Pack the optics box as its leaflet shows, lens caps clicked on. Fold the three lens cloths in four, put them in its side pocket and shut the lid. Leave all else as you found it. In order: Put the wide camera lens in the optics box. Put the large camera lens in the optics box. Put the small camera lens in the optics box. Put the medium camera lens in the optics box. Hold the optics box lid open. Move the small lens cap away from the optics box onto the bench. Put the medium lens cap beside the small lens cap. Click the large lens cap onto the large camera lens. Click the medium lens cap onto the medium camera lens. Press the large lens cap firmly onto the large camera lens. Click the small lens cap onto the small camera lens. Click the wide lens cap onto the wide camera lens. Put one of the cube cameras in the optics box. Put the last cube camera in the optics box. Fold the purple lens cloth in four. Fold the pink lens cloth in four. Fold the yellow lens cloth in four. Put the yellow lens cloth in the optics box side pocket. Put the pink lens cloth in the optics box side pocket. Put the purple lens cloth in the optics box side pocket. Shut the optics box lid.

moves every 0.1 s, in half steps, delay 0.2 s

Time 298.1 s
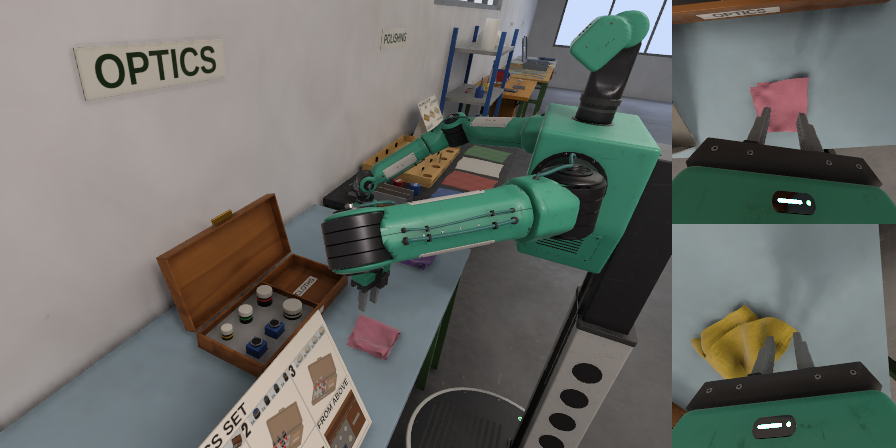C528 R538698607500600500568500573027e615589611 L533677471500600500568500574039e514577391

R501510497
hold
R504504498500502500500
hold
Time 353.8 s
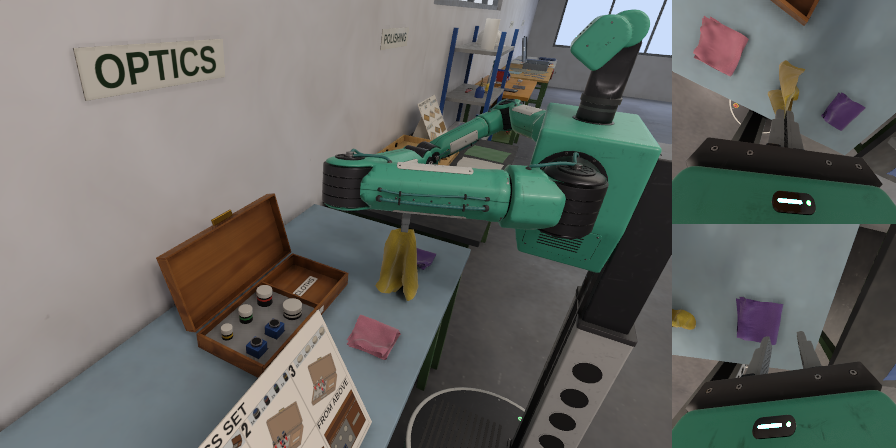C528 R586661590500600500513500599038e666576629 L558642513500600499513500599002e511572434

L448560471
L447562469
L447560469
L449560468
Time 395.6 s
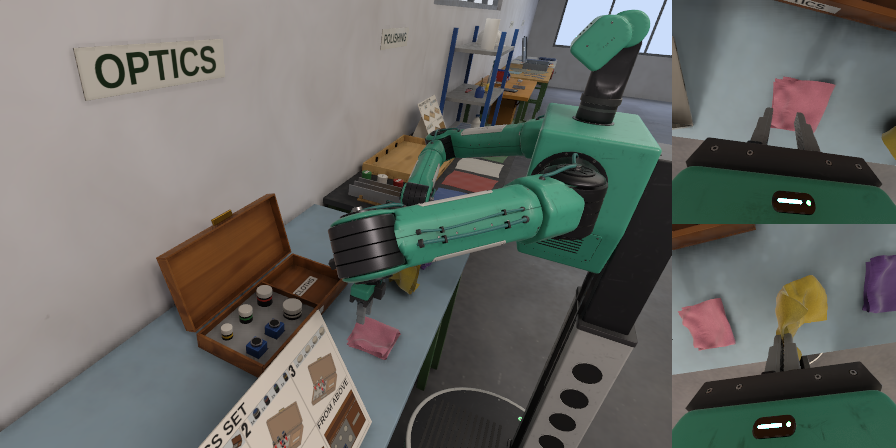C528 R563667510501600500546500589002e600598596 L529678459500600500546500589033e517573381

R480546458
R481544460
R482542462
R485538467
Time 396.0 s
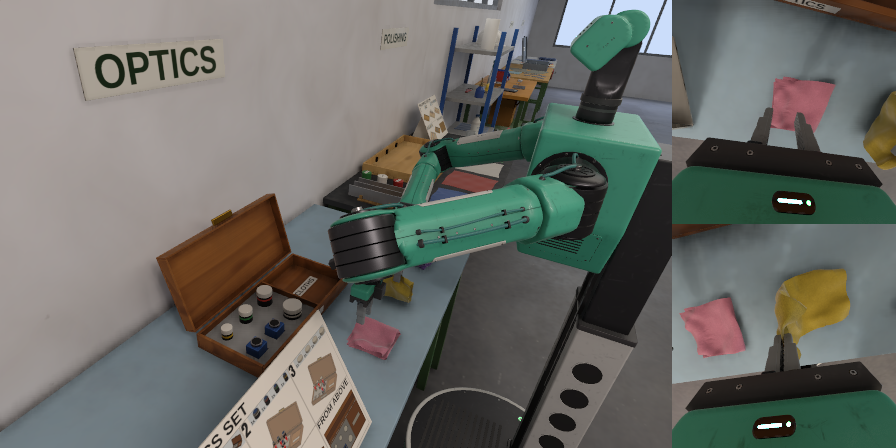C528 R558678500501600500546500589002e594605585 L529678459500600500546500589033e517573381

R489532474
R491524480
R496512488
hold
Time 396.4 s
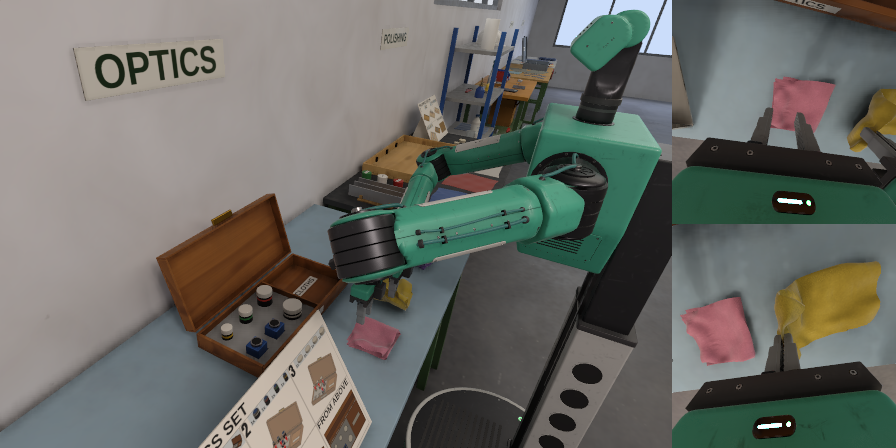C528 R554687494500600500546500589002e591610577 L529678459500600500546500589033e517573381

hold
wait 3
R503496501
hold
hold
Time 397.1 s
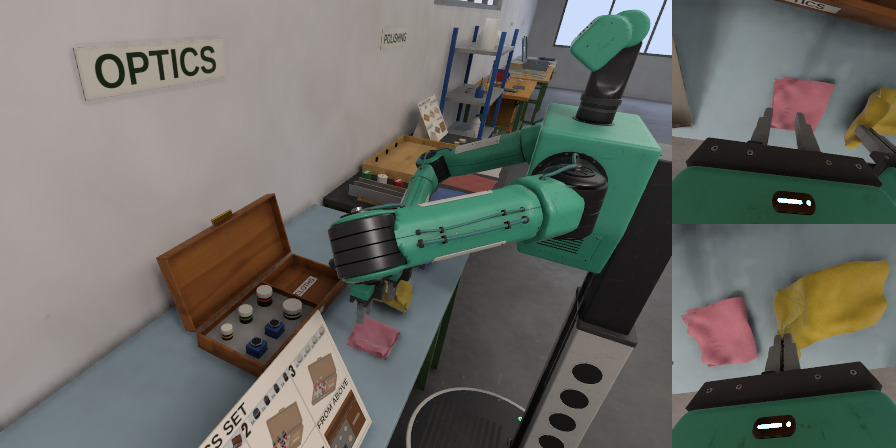C528 R554688493500600500546500589002e590611575 L529678459500600500546500589033e517573381

hold
R508484511
R515468524
R520456534
R524448542
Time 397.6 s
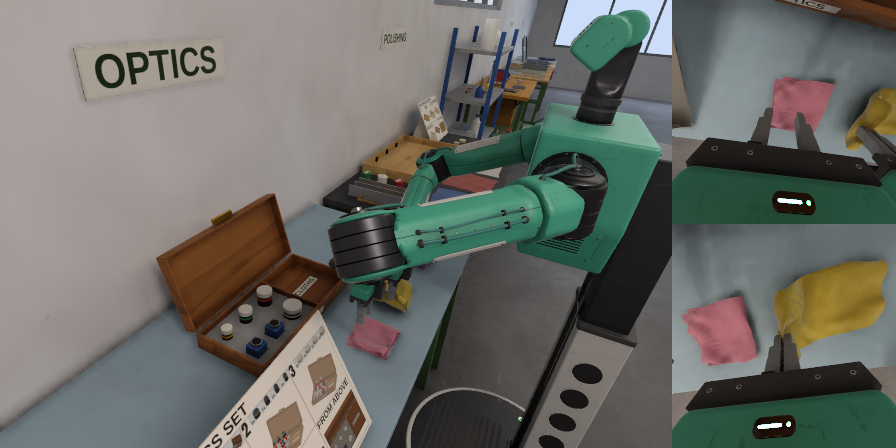C528 R554686493500600500546500589002e591610576 L529678459500600500546500589033e517573381

R528438549
R531434554
R533430557
R534428559
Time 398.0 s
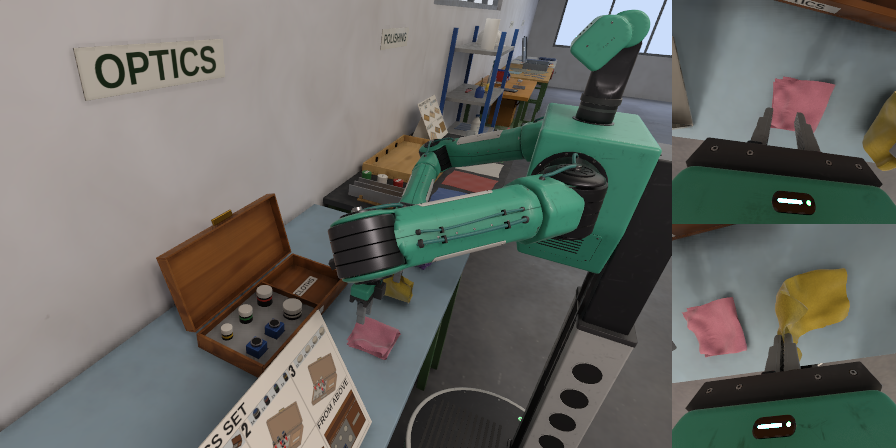C528 R559675502500600500546500589002e594604587 L529678459500600500546500589033e517573381

R535426558
R533424557
R530428552
R527430547
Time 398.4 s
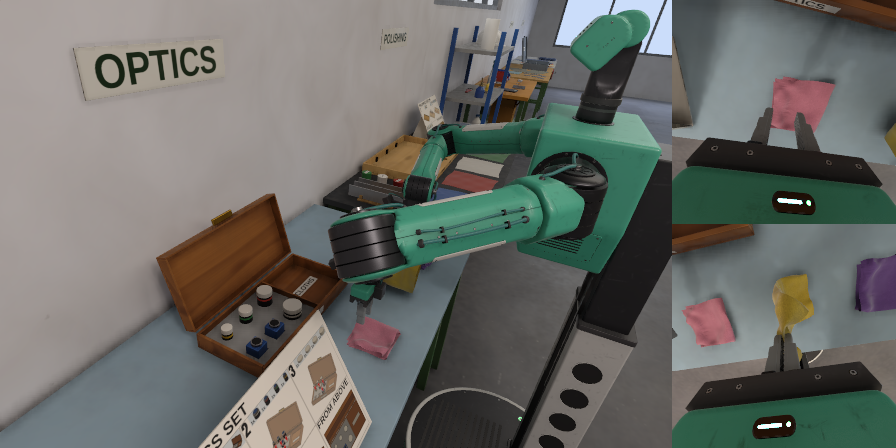C528 R565659515500600500546500589002e602594600 L529678459500600500546500589033e517573381

R524438542
R522444538
R520458533
R516470526
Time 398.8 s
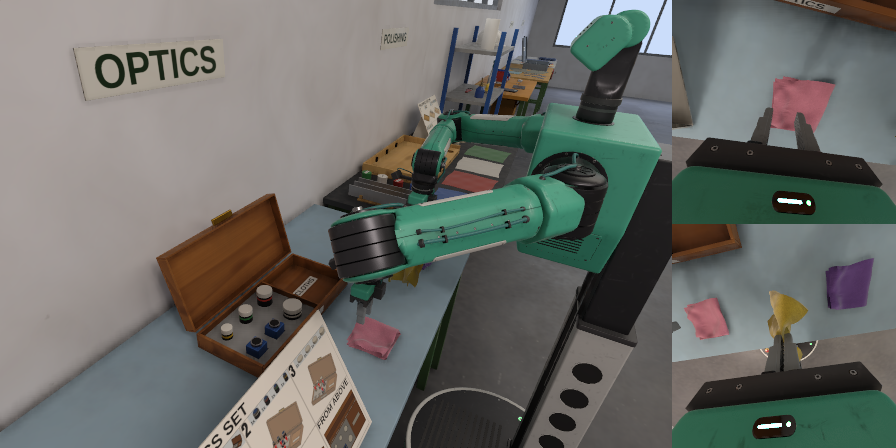C528 R571644526500600500546500589002e610584610 L529678459500600500546500589033e517573381

R512484519
R508492511
R506496506
hold
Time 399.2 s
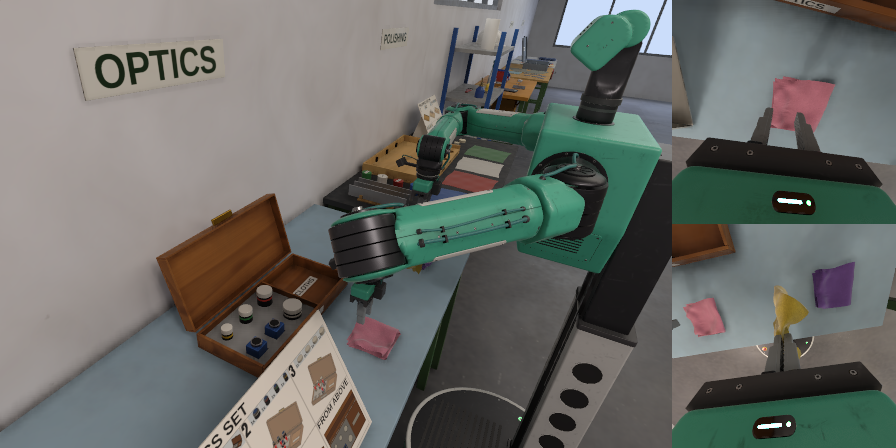C528 R574637532500600500546500589002e616580614 L529678459500600500546500589033e517573381

hold
hold
hold
hold
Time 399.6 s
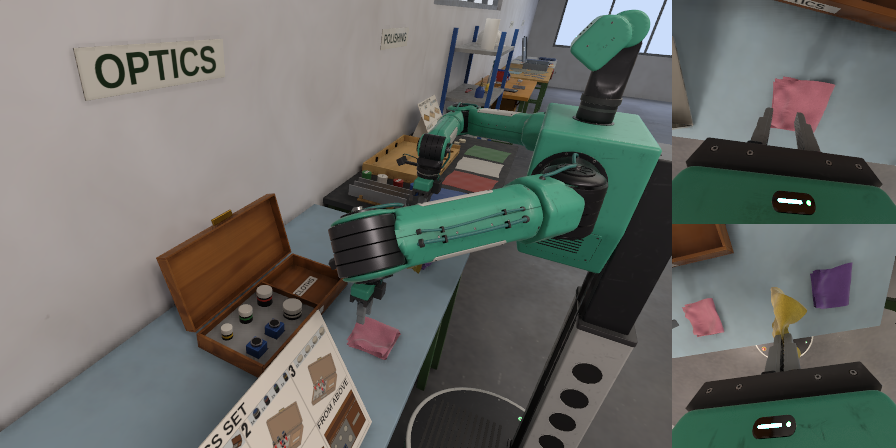C528 R575637533500600500546500589002e617579615 L529678459500600500546500589033e517573381

R504500498
hold
hold
hold
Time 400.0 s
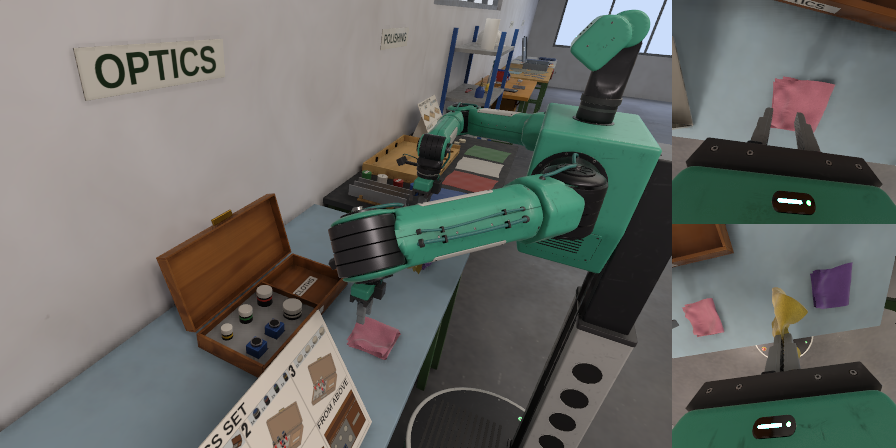C528 R575637533500600500546500589002e617580615 L529678459500600500546500589033e517573381

R486498469
R478498455
R515498528
R549498594
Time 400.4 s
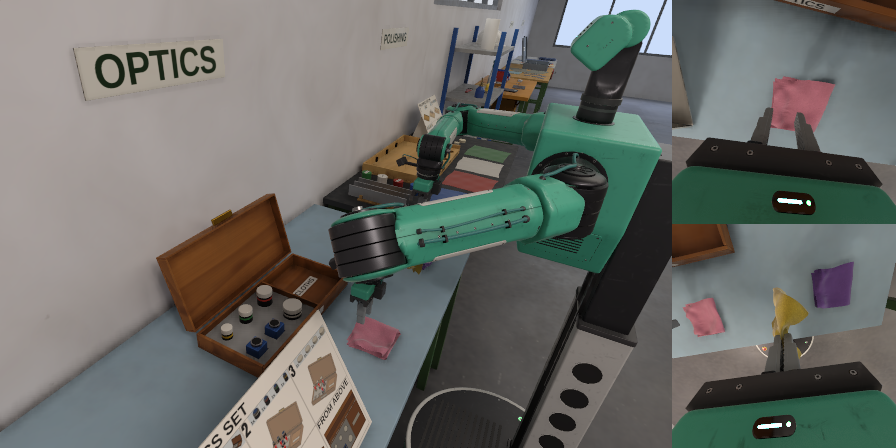C528 R573637530500600500546500589002e614580613 L530678459500600500546500589033e517573381

R516498521
R459500409e389506432
R472500447
R536498572
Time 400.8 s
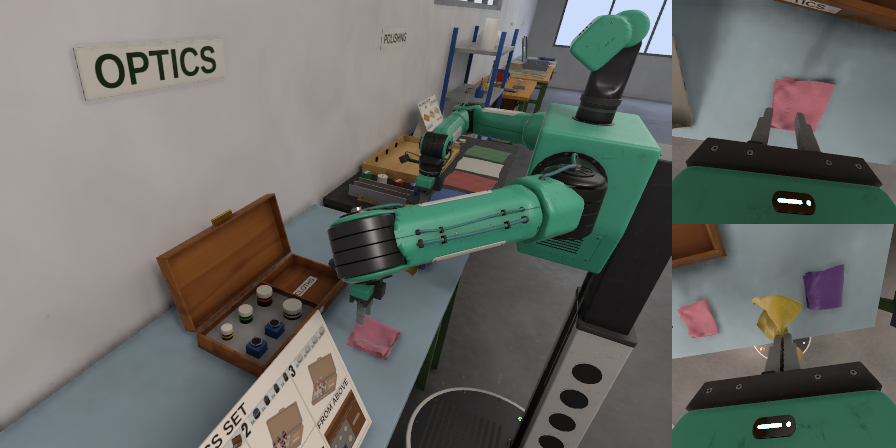C528 R576637536500600499547501589002e621580617 L530678459500600500546500589033e517573381

R547498579
R492498463
R458498411
R499500503
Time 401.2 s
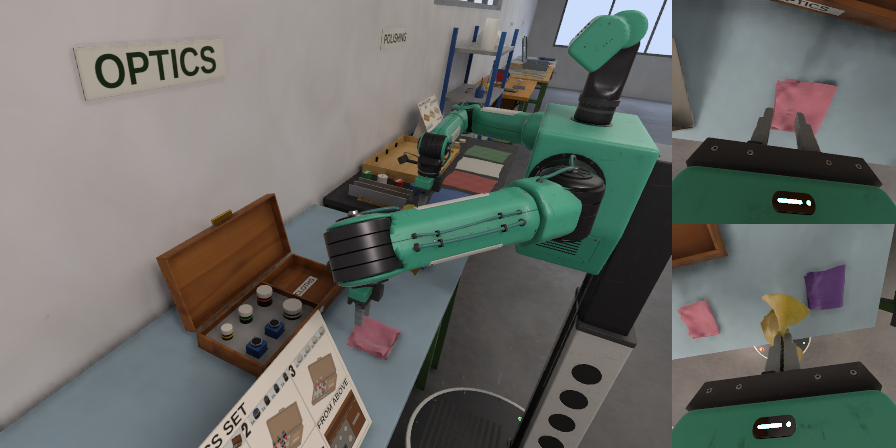C528 R577637538500600499546501589002e624579618 L529678458501600500546499589033e517573381

R538500577
R526498536
R496498475e463498481
R485498467
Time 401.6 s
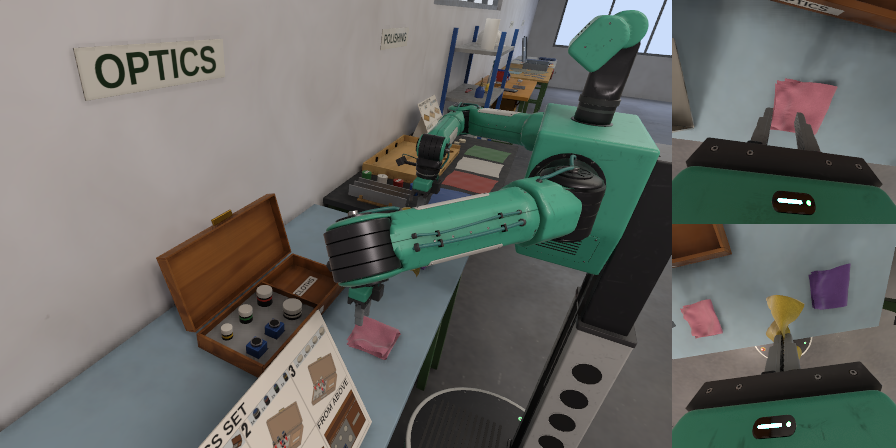C528 R576637536500600500546500589002e622580618 L528679458501600501546499589033e517573381

R490498485
hold
hold
R505498502
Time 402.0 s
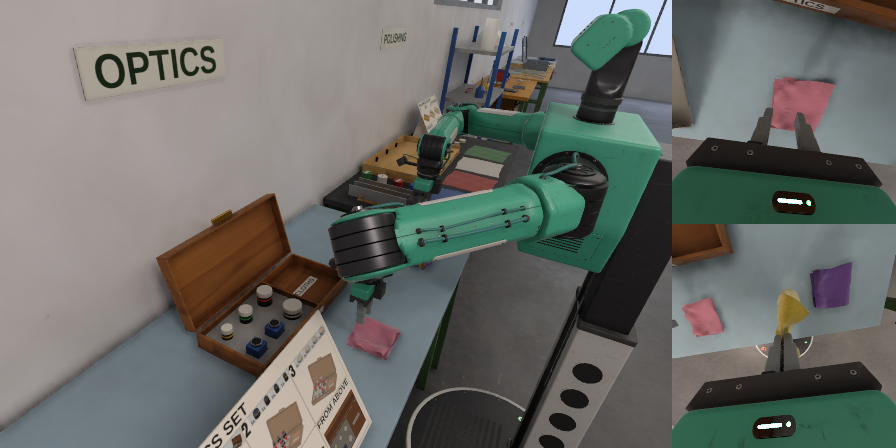C528 R574637532500600500546500589002e617579615 L529678459500600500546500589033e517573382

hold
hold
hold
hold
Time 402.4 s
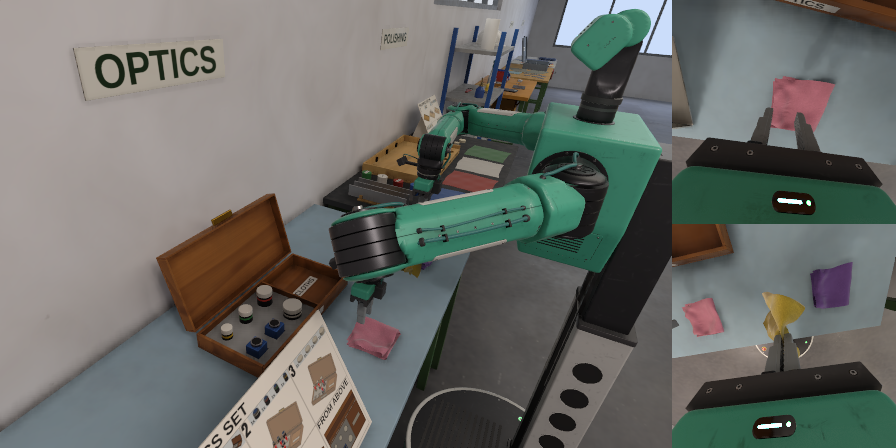C528 R575637533500600500546500589002e617579615 L530678459500600500546500589033e517573381

hold
hold
hold
hold
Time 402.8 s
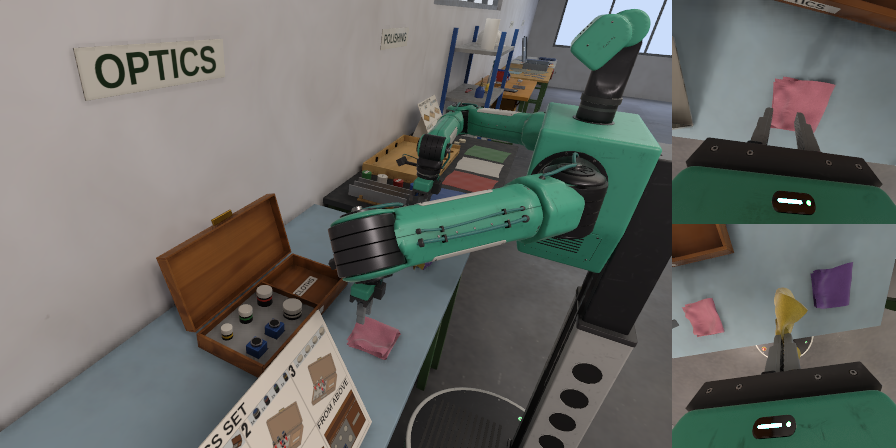C528 R574637532500600500546500589002e617579615 L529678459500600500546500589033e517573381

hold
hold
hold
hold
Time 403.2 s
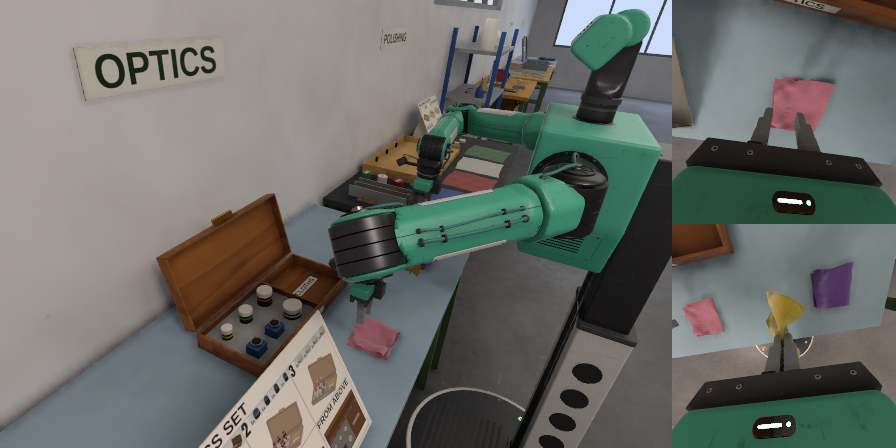C528 R574637532500600500546500589002e617579615 L529678459500600500546500589033e517573381

hold
hold
hold
hold
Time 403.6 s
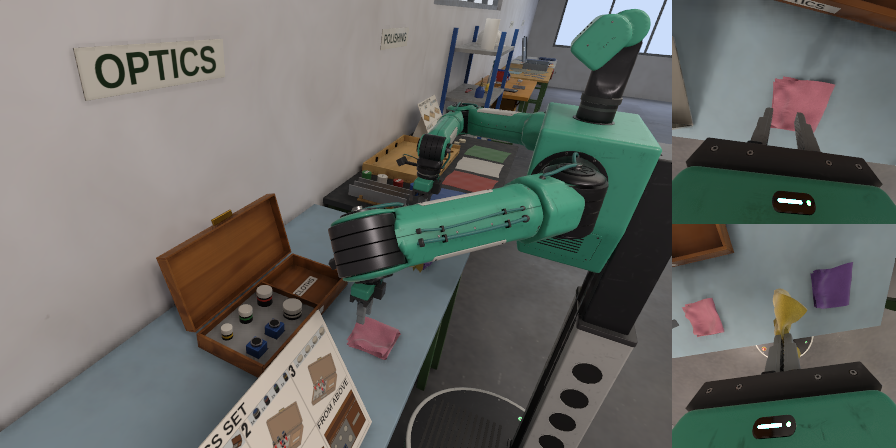C528 R574637532500600500546500589002e617579615 L529678459500600500546500589033e517573381

hold
hold
hold
hold
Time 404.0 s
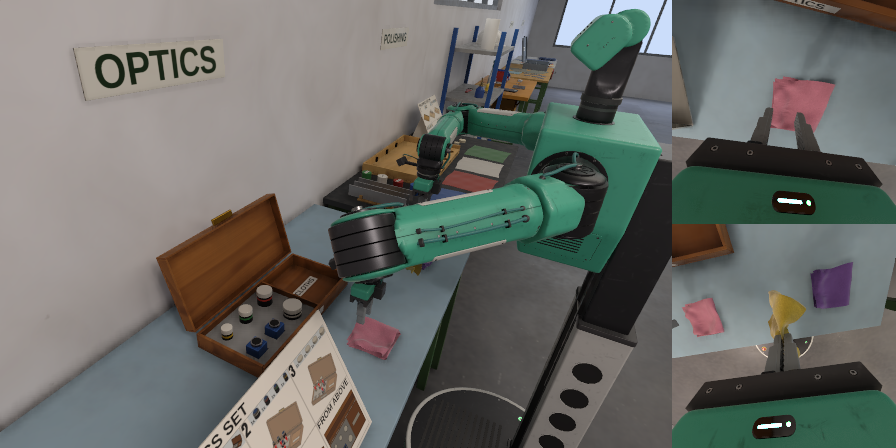C528 R574637532500600500546500589002e617579615 L529678459500600500546500589033e517573381

hold
hold
hold
hold
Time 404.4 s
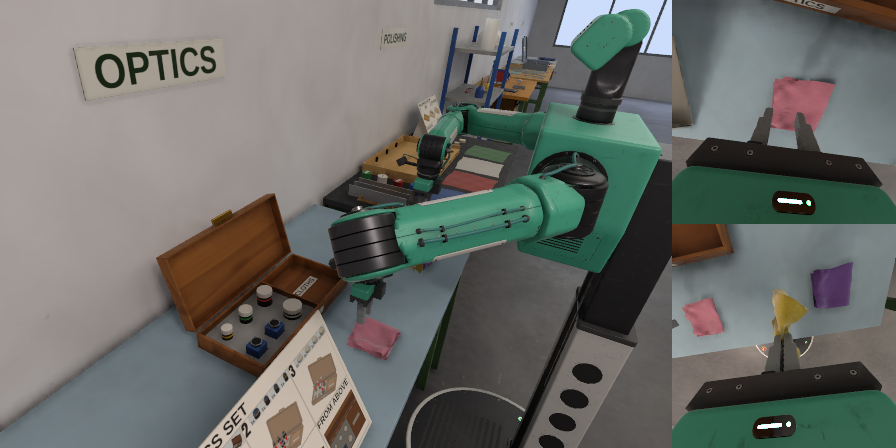C528 R574637532500600500546500589002e617579615 L529678459500600500546500589033e517573381

hold
hold
hold
hold
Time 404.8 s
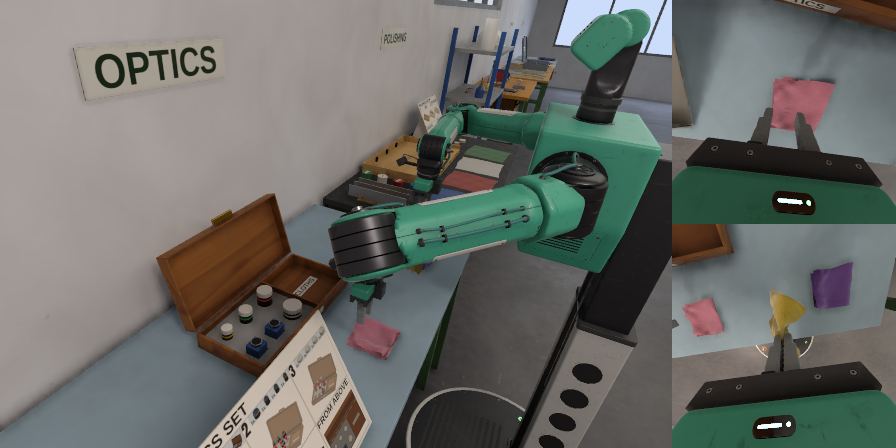C528 R574637532500600500546500589002e617579615 L529678459500600500546500589033e517573381

hold
hold
hold
hold
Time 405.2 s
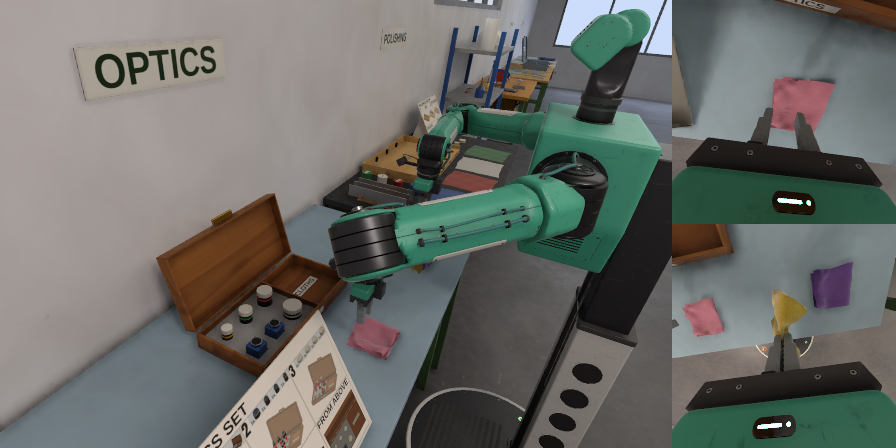C528 R574637532500600500546500589002e617579615 L529678459500600500546500589033e517573381

hold
hold
R514508504
R523518506
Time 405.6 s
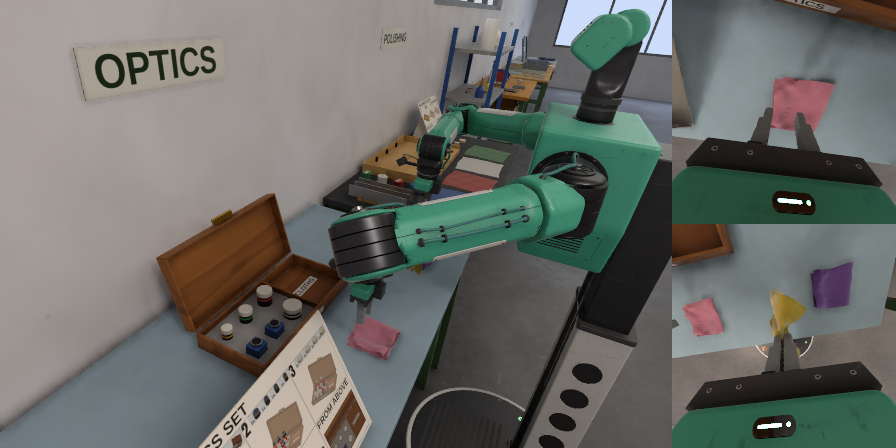C528 R574637532500600500546500589002e617579615 L529678459500600500546500589033e517573381

R526526507
R524532503
R515536494
R502538483
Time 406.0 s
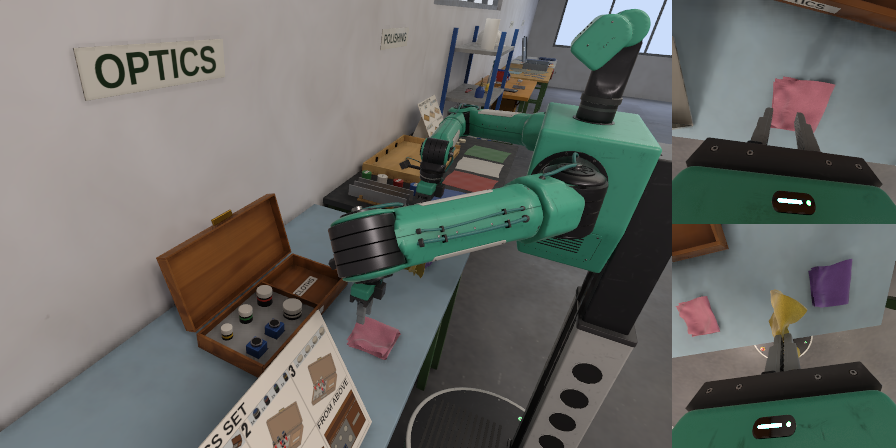C528 R578641533500600500546500589002e620581616 L529678459500600500546500589033e517573381

R490536472
R479532464
R474530459
R471526459
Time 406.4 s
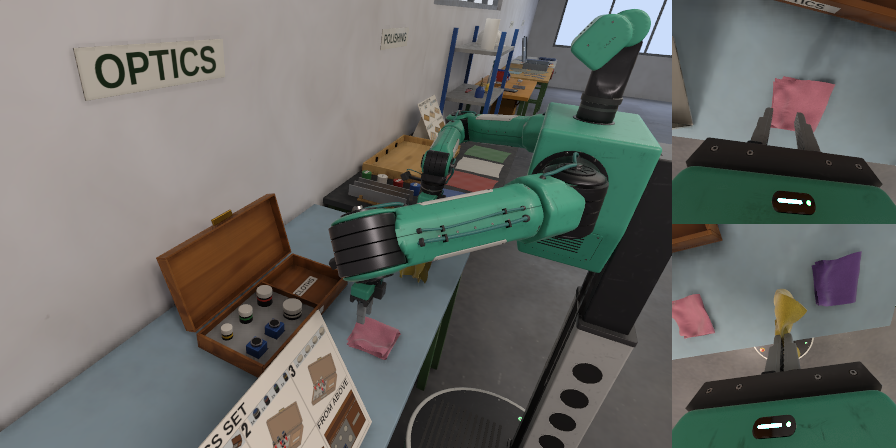C528 R579649530500600500546500589002e618587614 L529678459500600500546500589033e517573381

R470530457
R469534455
R470540457
R471544459
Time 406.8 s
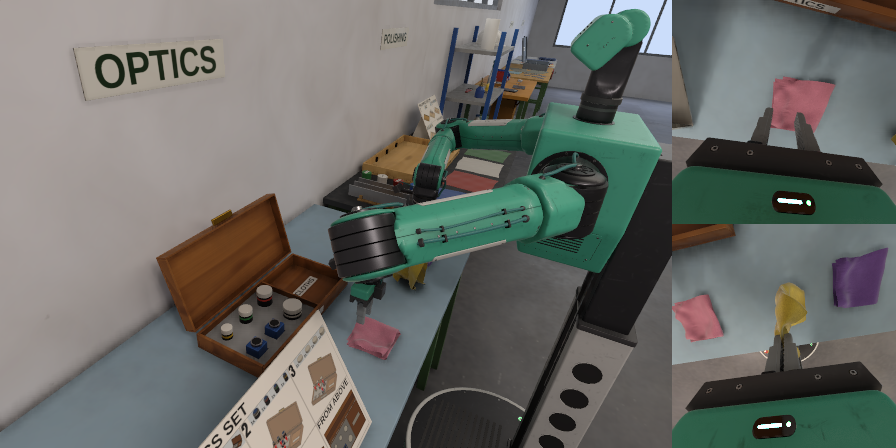C528 R572656521500600500546500589002e608592606 L529678459500600500546500589033e517573381

R473546458
R473546458
R473546458
R476548458
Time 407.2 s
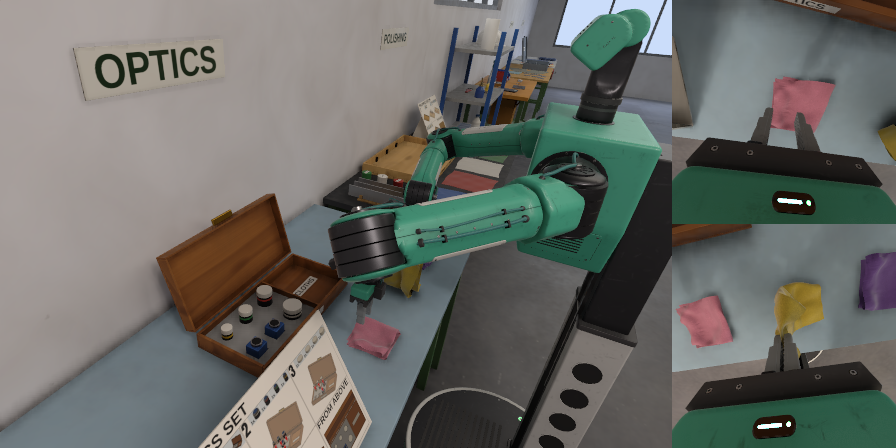C528 R565666511501600500546500589002e600599596 L529678459500600500546500589033e517573381

R477546460
R479544461
R481542465
R485538467
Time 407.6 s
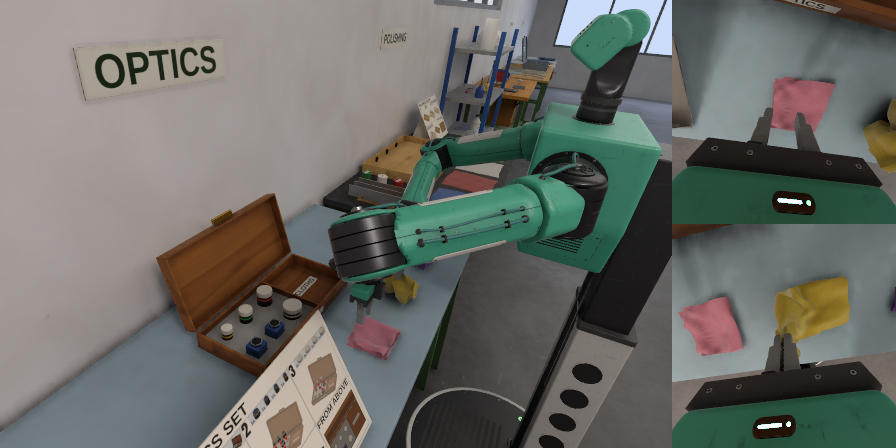C528 R559677502501600500546500589002e595606586 L529678459500600500546500589033e517573381

R488530473
R491522480
R496512488
hold
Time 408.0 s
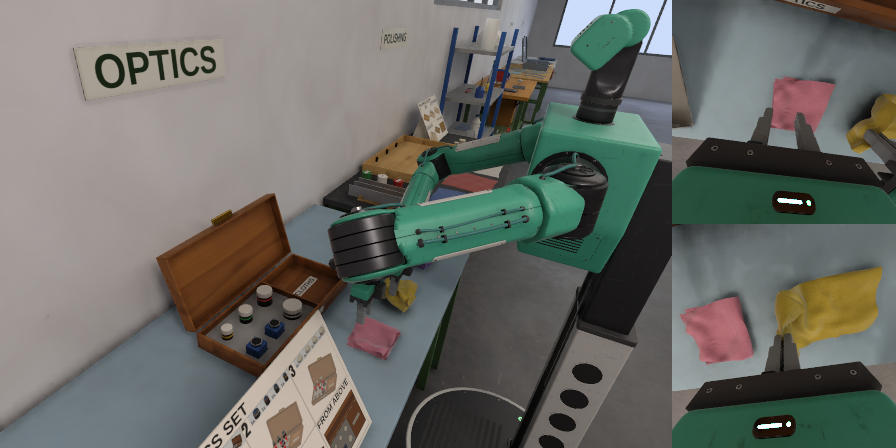C528 R555686494500600500546500589002e591610577 L529678459500600500546500589033e517573381

hold
hold
hold
hold
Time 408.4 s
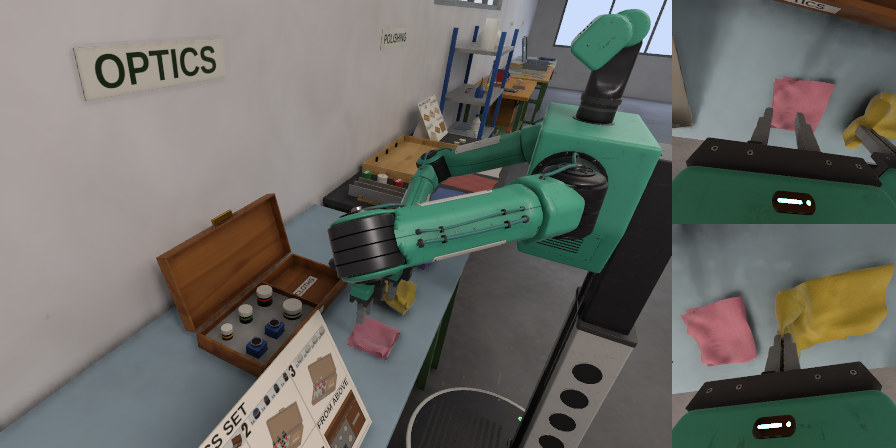C528 R554687493500600500546500589002e591612575 L529678459500600500546500589033e517573382

R502498504
hold
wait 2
R510484511
R516468521
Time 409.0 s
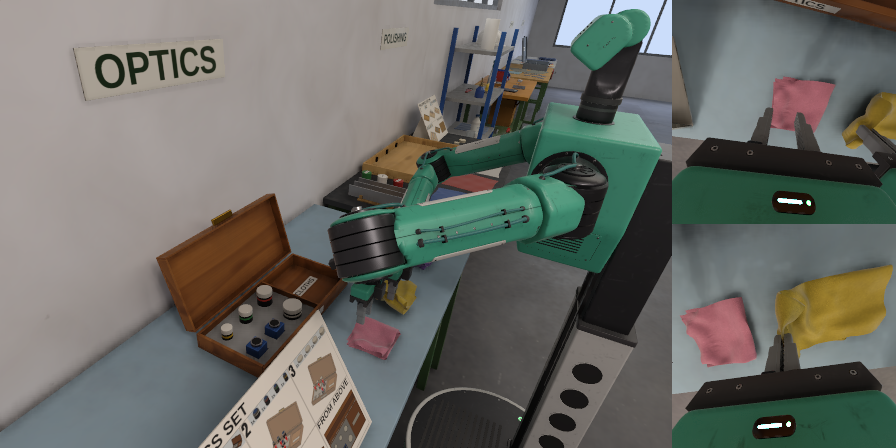C528 R554687493500600500546500589002e591611576 L529678459500600500546500589033e517573382

R521454532
R528448540
R531440547
R535434554
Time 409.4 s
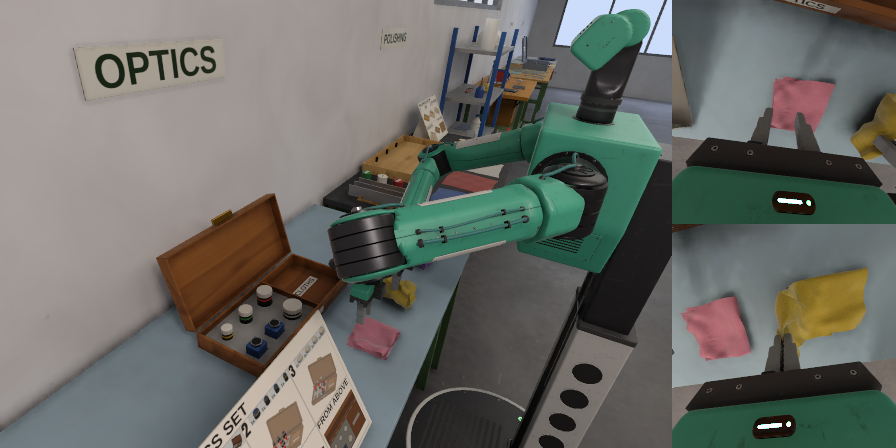C528 R557680498500600500546500589002e593608581 L529678459500600500546500589033e517573382

R534428557
R535428558
R536428556
R533426555
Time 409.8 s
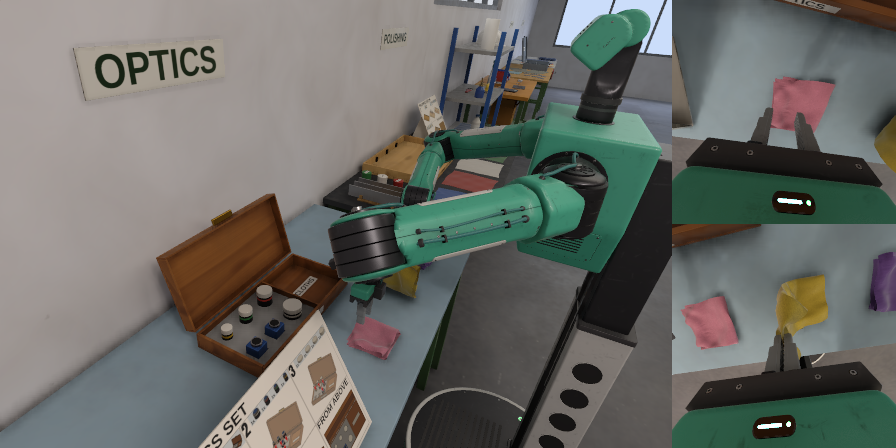C528 R564665510500600500546500589002e598599594 L529678459500600500546500589033e517573381

R532426551
R530430548
R529438541
R525444534
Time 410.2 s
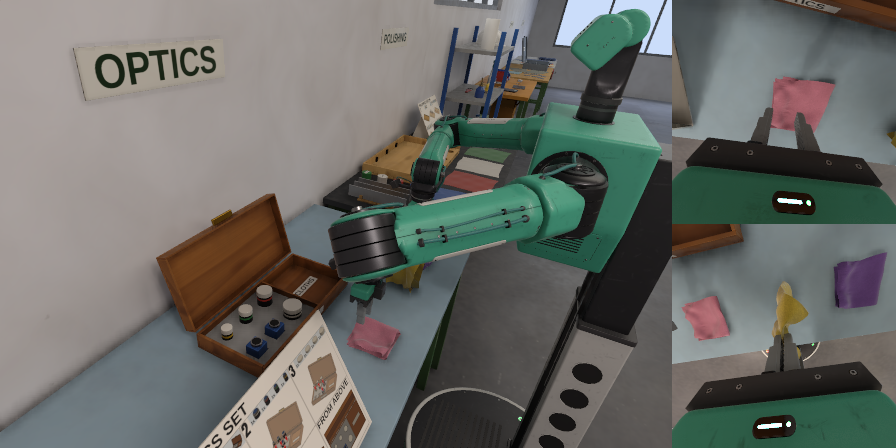C528 R571649522500600500546500589002e607589606 L529678459500600500546500589033e517573381

R520458530
R517472523
R513484516
R510490511
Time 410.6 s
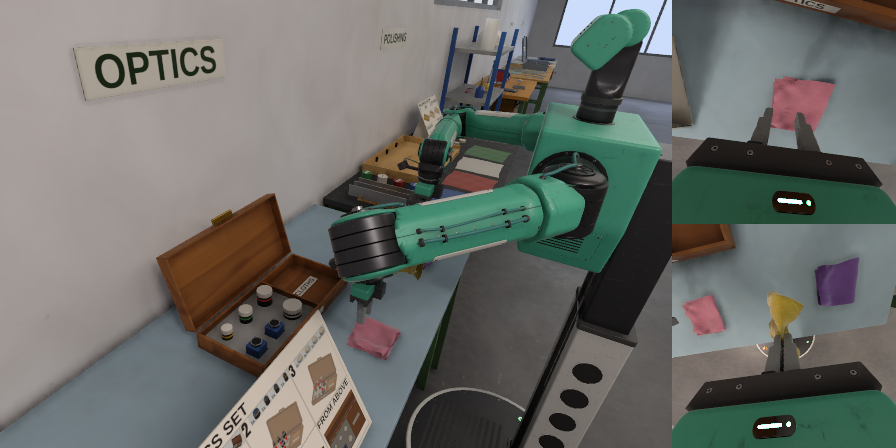C528 R575638530500600500546500589002e614582613 L529678459500600500546500589033e517573381

hold
hold
hold
hold
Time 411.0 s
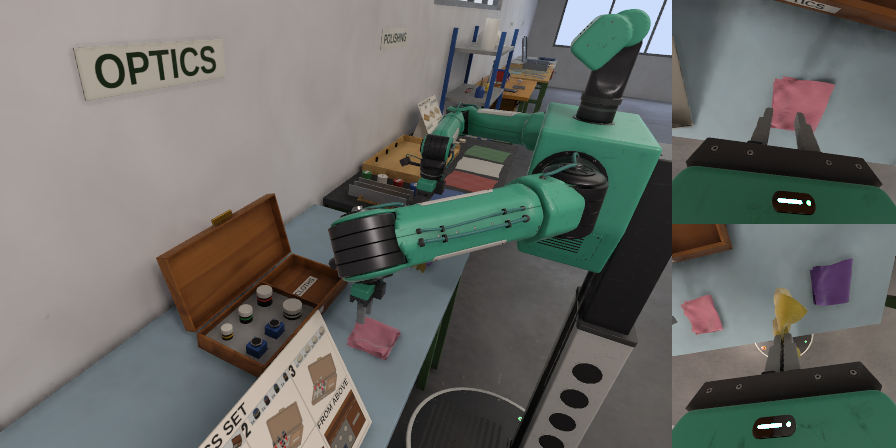C528 R577637532500600500546500589002e617580615 L529678459500600500546500589033e517573381

hold
R504500498
hold
hold
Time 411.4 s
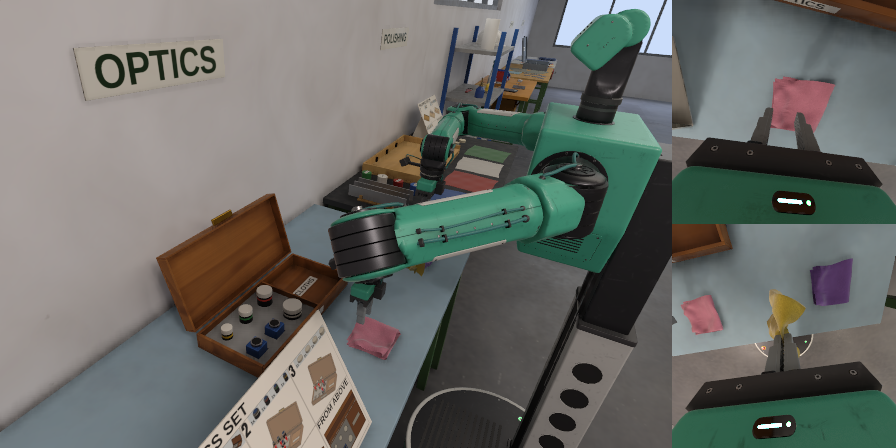C528 R577637531500600500546500589002e617580615 L529678459500600500546500589033e517573381

hold
R482500462
R471500441
R509498518
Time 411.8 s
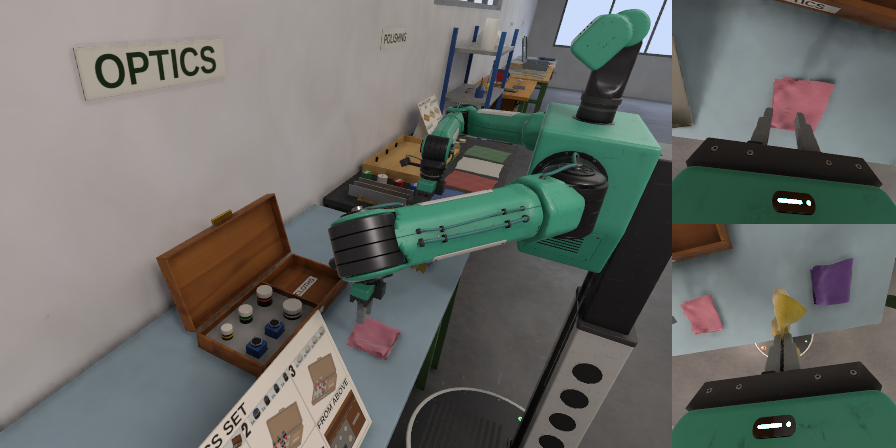C528 R576637530500600500547500589002e617580615 L530678459500600500546500589033e517573381

R561498615
R560498602
R497498477
R429498366e337508405
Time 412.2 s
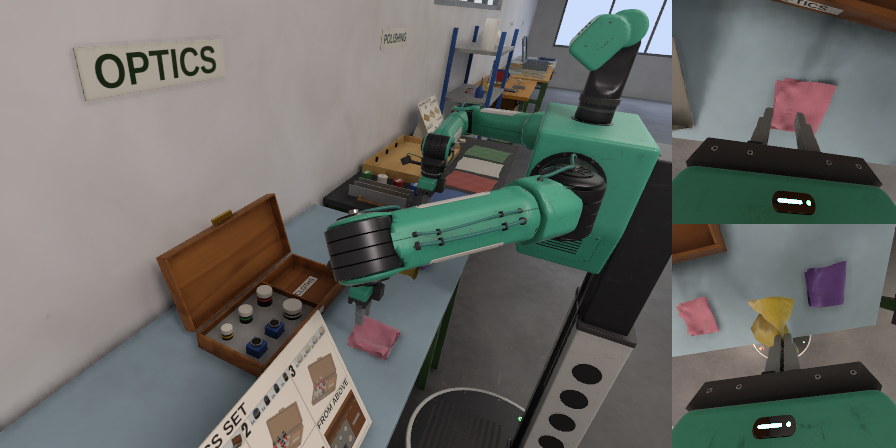C528 R580637539500600500547500588002e623580618 L529679458501600500546499589033e517573381

R424500364e358508406
R493498488
R567496614
R597496666
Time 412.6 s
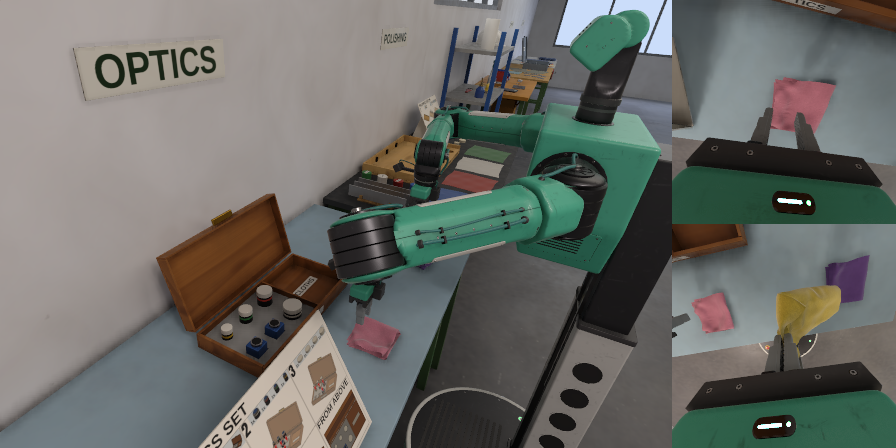C528 R570637520501600501546499589002e605581606 L528679458501600501546499589033e517573381

R547498572
R465500430
R410500342e320512398
R424500364
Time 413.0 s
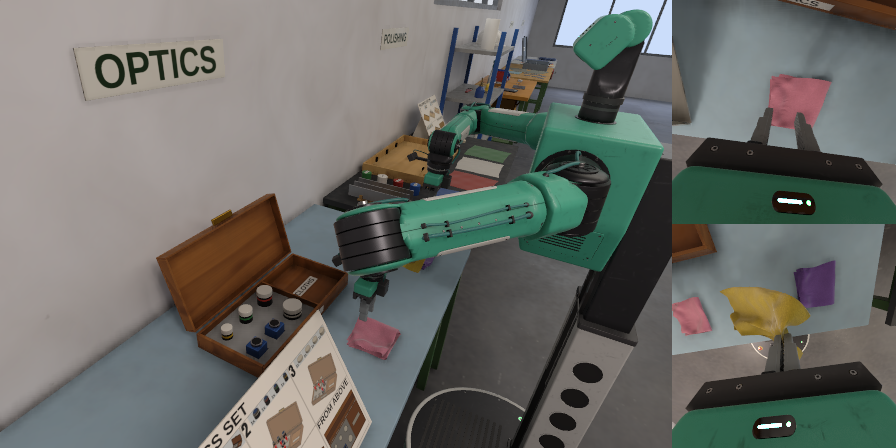C528 R583637541499600499547502588002e631579622 L531677460499600500546501589033e517573382

R503498496
R574496624
R597496666
R537498557
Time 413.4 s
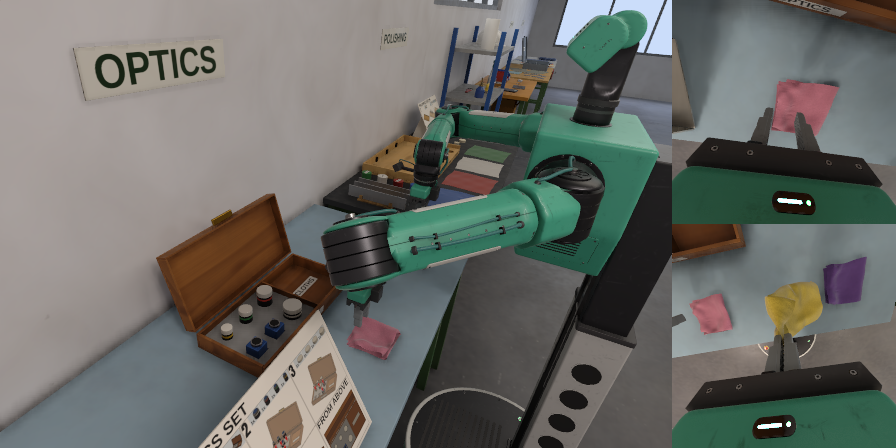C528 R573637526501600501546499589002e608581609 L528679457501600501546499589033e517573381

R453500412
R413500349e333514403
R468500449e454496472
R548498583
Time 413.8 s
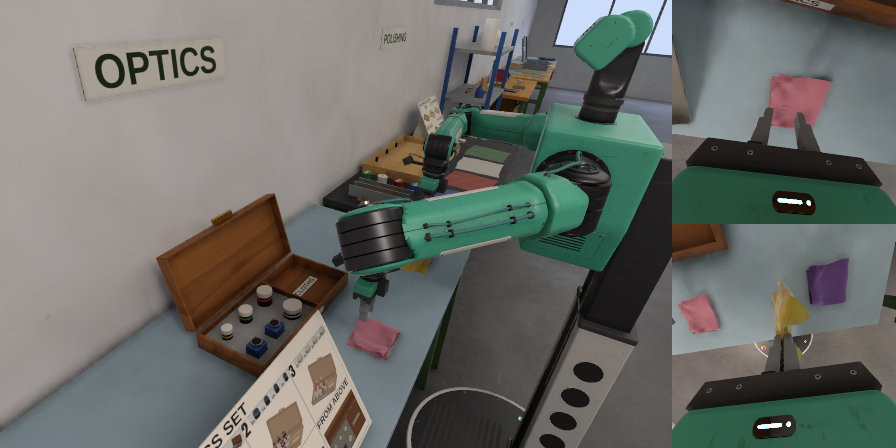C528 R576637530500600500546500589002e619581616 L530678460500600500546500589033e517573381

R554496576
R503496485
hold
R484500483
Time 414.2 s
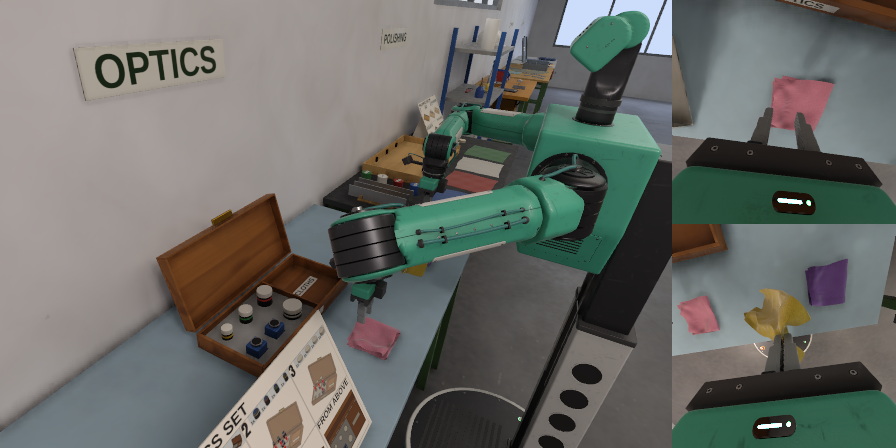C528 R579637535499600499547501589002e622580617 L531677460500600500546500589033e517573381

R503500510
R513498511
hold
hold
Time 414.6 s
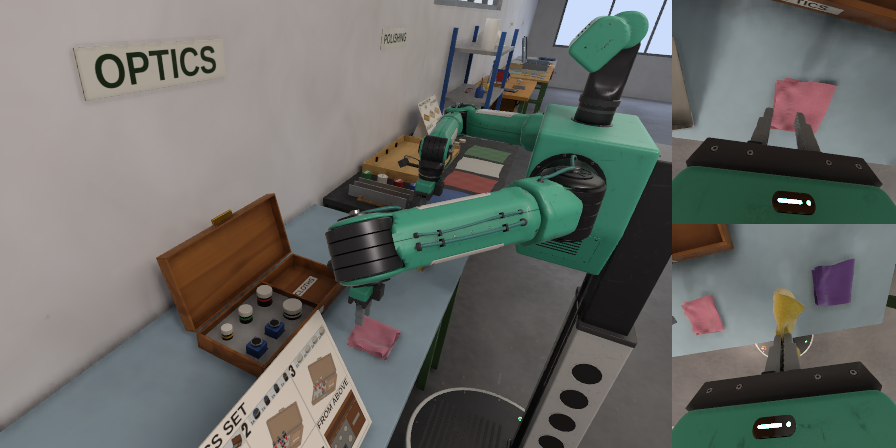C528 R576637531500600500546500589002e616580614 L529679458501600500546499589033e517573381

hold
hold
hold
hold
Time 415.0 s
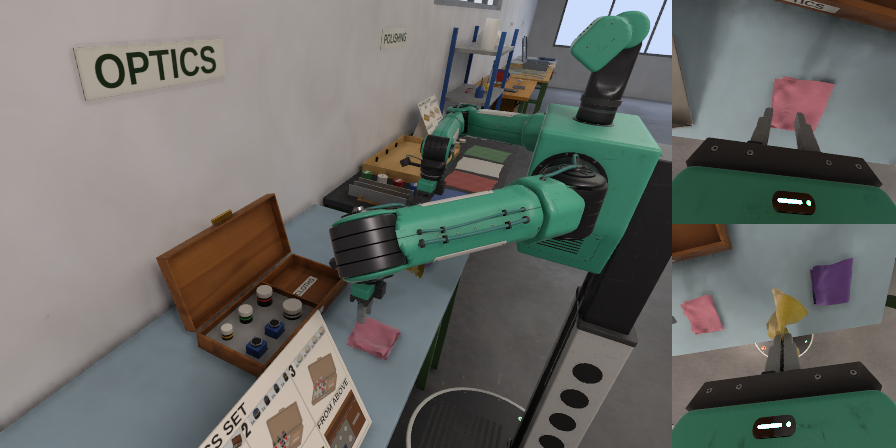C528 R577637531500600500546500589002e617580615 L529678459500600500546500589033e517573381

hold
hold
hold
hold
